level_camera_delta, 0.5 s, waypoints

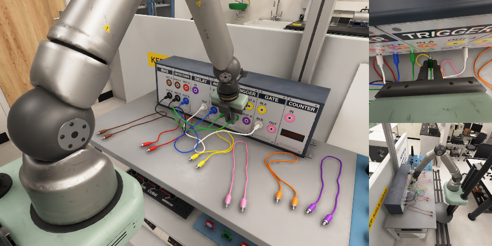R 169 407 679, 22 93 30, 81 0 -58, 12. Base. Camera 1306, 0 53 85, 100 -1 0

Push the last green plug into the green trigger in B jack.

R508500511500500500488 B500500500
